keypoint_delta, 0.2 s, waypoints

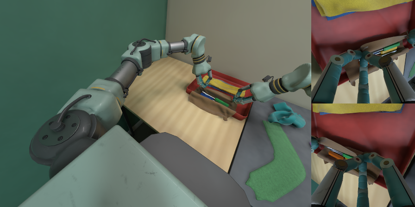R 432 415 372, -30 88 38, 36 47 -80, 0, tips 0 -4 147, 8 3 147, -9 4 148. L 294 414 486, 43 87 -23, 84 -48 -26, 0, tips 0 5 148, 9 -6 147, -7 -2 148. Base. Camera 482, 0 77 64, 100 0 0

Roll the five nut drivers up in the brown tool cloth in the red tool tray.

R504500498482492500495501493t500515491i481491488m520489487 L497501503503492482495501494t500484491i482511489m520510487 B500500500
